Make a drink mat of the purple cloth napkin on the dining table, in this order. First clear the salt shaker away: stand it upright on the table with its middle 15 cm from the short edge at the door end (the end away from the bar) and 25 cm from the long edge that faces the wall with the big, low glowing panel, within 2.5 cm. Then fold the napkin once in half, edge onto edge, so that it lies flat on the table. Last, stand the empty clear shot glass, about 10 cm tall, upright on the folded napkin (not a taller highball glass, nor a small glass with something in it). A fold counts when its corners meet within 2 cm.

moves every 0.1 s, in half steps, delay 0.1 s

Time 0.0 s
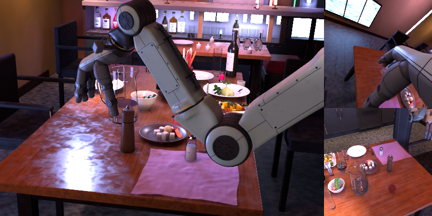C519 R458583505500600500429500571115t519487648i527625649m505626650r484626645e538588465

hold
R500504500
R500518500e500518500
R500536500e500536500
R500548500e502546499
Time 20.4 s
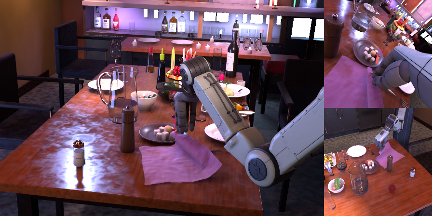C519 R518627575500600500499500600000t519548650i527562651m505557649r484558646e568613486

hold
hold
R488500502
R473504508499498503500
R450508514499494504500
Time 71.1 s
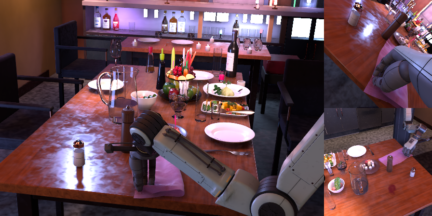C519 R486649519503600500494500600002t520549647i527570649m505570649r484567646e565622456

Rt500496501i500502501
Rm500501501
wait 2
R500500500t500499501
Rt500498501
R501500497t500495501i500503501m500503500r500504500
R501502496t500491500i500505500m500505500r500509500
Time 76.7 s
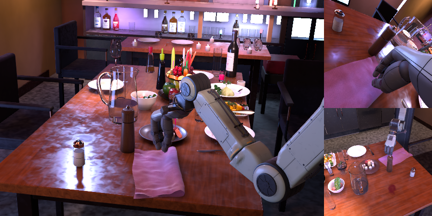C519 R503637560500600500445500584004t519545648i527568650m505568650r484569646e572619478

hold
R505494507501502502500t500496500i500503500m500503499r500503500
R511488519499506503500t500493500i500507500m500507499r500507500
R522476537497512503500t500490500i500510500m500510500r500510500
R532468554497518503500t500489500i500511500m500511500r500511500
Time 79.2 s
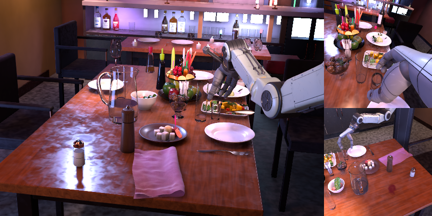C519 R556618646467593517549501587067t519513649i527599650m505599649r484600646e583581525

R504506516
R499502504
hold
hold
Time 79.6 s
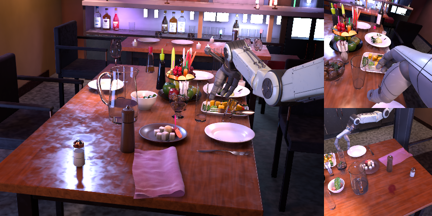C519 R557620651467593518549500587067t519513649i527599650m505599649r484600646e584576528

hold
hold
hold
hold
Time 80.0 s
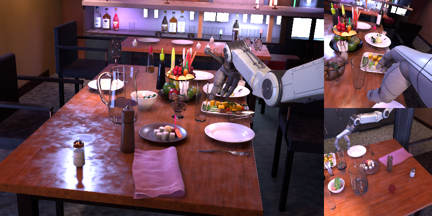C519 R557620651467593518549500587067t519513649i527599650m505599649r484600646e584576528

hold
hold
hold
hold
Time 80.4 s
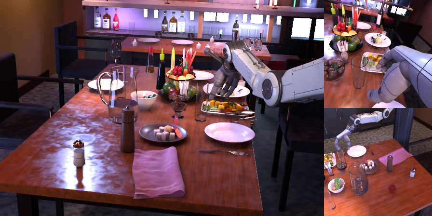C519 R557620651467593518549500587067t519513649i527599650m505599649r484600646e584576528

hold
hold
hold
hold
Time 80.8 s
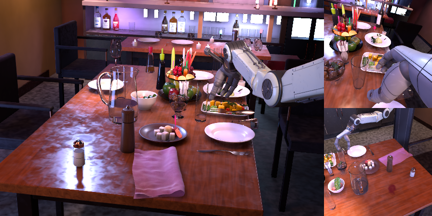C519 R557620651467593518549500587067t519513649i527599650m505599649r484600646e584576528

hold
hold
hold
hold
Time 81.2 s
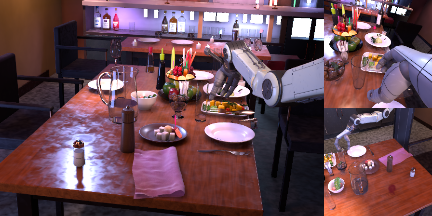C519 R557620651467593518549500587067t519513649i527599650m505599649r484600646e584576528

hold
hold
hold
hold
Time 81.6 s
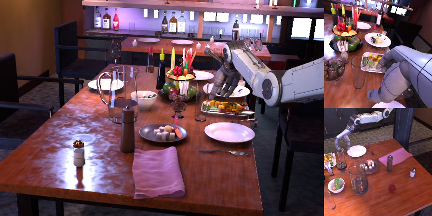C519 R557620651467593518549500587067t519513649i527599650m505599649r484600646e584576528

R510502498503496501500t500502500r500497500
R521506494507490502500t501507500i500497500m500499500
R539510490511480502500t500502500i500499500r500499500
R553512487514472503500t500503500i500498500r500500499
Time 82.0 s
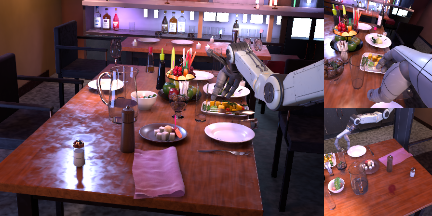C519 R559620650466592519546498589064t519515649i527599650m505599649r484598646e586580526

R559514487515470505500t500498500m500498500
R562516488515468505500
R562516488515466507500
R564516488516466509500
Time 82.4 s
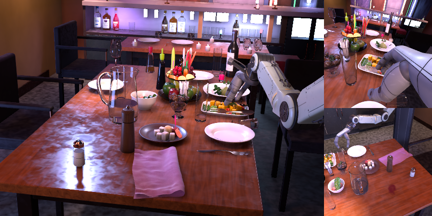C519 R571623647460589521525489596062t519516649i527597650m505597650r484598645e598591521

R565518487514468510500
R567522486514470510500
R564528488509478507500
R555532488504486505500
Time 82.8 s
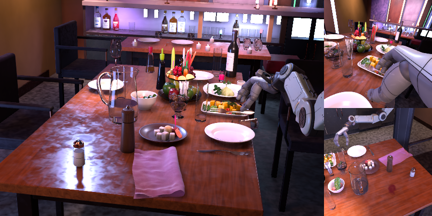C519 R585627644449584520502478598062t520516649i527597650m505597650r484598645e611594518

R542528491503492503500
R528522494
hold
R502502499
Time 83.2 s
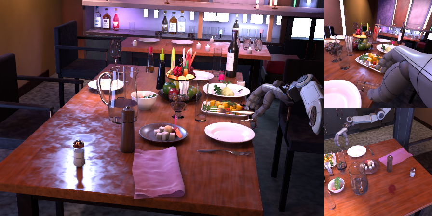C519 R595634642446582518495475597062t520516649i527597650m505597650r484598645e617593518

hold
hold
R500512500
R501526502
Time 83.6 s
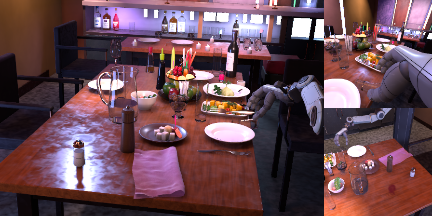C519 R595634642446582518495475597062t520516649i527597650m505597650r484598645e617593518

R499540504
R500546506t500502500i500498500m500499500r500498501
R498542507t500501500i500499500m501500500r500496501
R500530506t500506500i500497500m500499500r500496500
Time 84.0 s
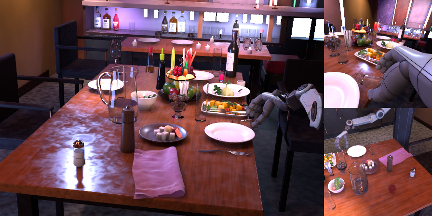C519 R595643643446582518495476597061t520516649i527596650m505597650r484597645e617590520

R499522504t500501500i500499500r500499500
R499518504m500500501r500499500
Rt500507500i500495500m500497500
Rt500501500i500499500m500499500
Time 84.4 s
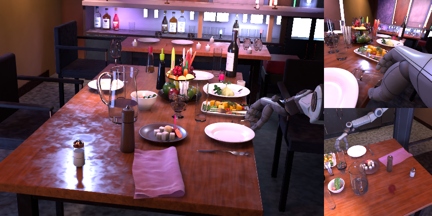C519 R595648644446582518495475597058t520518649i527594650m505596650r484594646e618584524

Rt500501500i500499500m500499500
Rt500497500m500498500
Rt500501500i500498500m500498500r500498500
Rt500504500i500495500m500495500r500495500
Ri500495500m500495500r500495500
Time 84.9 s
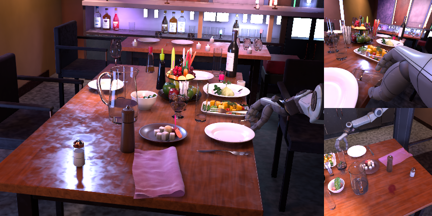C519 R595648644446582518495475597053t519520649i527592650m505593650r484593646e618584524

Rt500504500i500495500m500495500r500495500
Rt500504500i500495500m500495500r500495500
Ri500495500m500495500r500495500
Rt500504500i500495500m500495500r500495500
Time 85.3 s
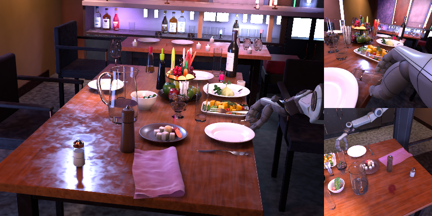C519 R595648644446582518495475597042t520525649i527585650m505587650r484586646e618584524

Rt500504500i500498500m500495500r500495500
Rt500499500i500501500m500495500r500495500
Rt500504499i500497499m500499499r500496500
Rt500512497i500492498m500498498
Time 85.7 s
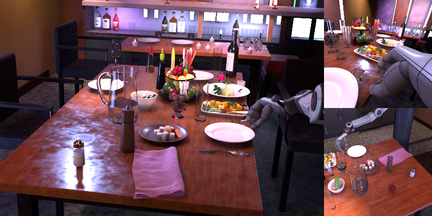C519 R595648644446582518495475597037t520527649i527583650m505582650r484580646e618584524

Rt501520495i500489497m500497498
Rt501519496m500495499
R500500500i500489498r500499500
Rm500494498
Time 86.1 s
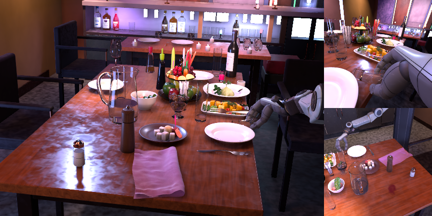C519 R595648644446582518495475597034t520529648i527581650m505583650r484578646e618584524

hold
hold
R503492503
R506482506499500498500
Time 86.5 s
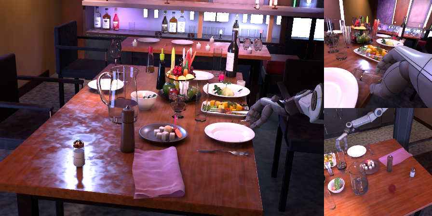C519 R595647644446582518495476597034t520529648i528581650m505582650r484577646e618584525

R504468505499500492500
R500460500500500487500
R494456496498500484500
R489448493499500479500
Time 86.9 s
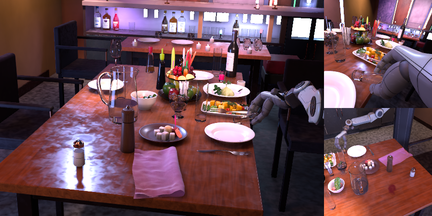C519 R596641645452586518494477597033t520529648i528581650m505582649r484577646e617587523

R488442490500500477500
R481444482499498475500
R463446469498496471500
R450454456499496467500
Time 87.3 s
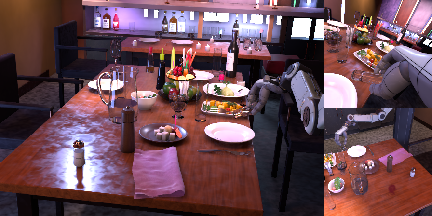C519 R593629641469593517489479597033t520529648i528581650m505582649r484577646e612593519

R438464446499494467500
R431472440499492467500
R430474436500490466500
R427476433500488466500
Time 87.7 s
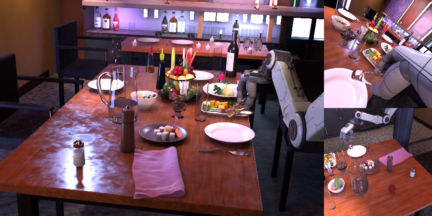C519 R580622629493598516481483597033t520529648i528581650m505582649r484577646e601600513

R422480431501488468500
R418484427503488467500
R415490424503486467500
R415494422504484469500
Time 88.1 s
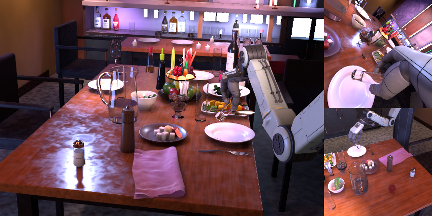C519 R562617612519596520468487594033t520529648i528581650m505582649r484577646e586608502

R415500422505484473500
R414504421506484475500
R412506421506484475500
R414506421506484476500
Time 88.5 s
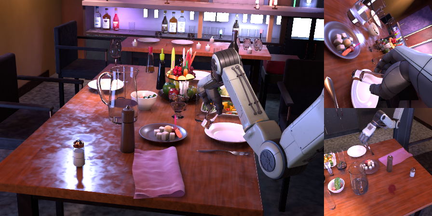C519 R546617597533590527456490589033t520529648i528581650m505582649r484577646e578612494

R416506422506484476500
R418506421508484476500
R418506421509484478500
R418506421510484480500
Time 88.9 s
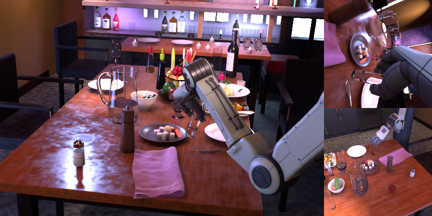C519 R528618581546581537444493583033t520529648i528581650m505582649r484577646e570616482

R418504421511484479500
R418506421511484479500
R418508421511484479500
R424508425512484481500i499489497m501495499
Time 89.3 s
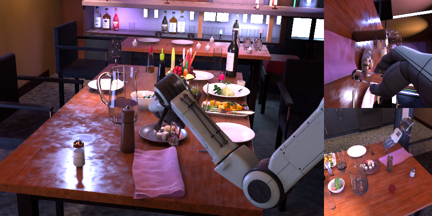C519 R510618564553569550434496575033t520529648i528581650m505582649r484577646e564618471

R431510432512486485500
R443518442509490488500
R456532456504494492500
R470538470501496497500
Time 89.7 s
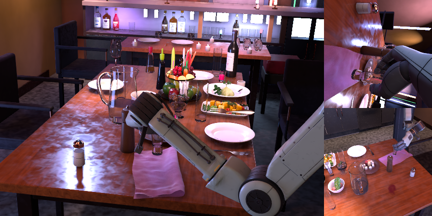C519 R496621550555558560427499568034t520529648i527581650m506582650r484577646e559618462

R481532482
R489522487
hold
hold
